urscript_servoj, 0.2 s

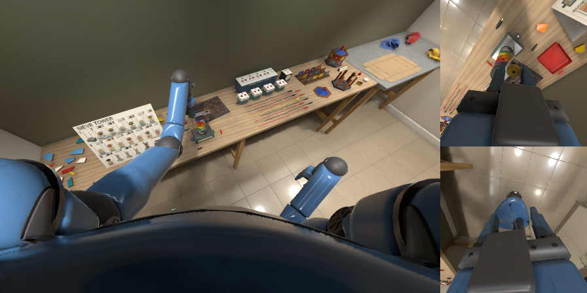R joints 40 -5 118 0 -113 0, 316 -416 168, 0 0 -100, -65 -76 0, 69. L joints -1 41 68 0 -109 150, 659 205 263, 0 0 -100, 52 85 0, 35. Torso joints 841. Base. Camera 96 3 909, 48 2 -87, 5 -100 0
servoj([0.7024, -0.0928, 2.0680, -0.0020, -1.9766, -0.0021]) # right
rq_move(69) # right
servoj([-0.0198, 0.7207, 1.1841, -0.0020, -1.9070, 2.6118]) # left
rq_move(160) # left
set_torso([0.841])
set_base([0.000, 0.000, 0.0000])

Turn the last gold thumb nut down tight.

servoj([-0.0197, 0.7215, 1.1814, -0.0015, -1.9061, 2.7790]) # left
rq_move(193) # left
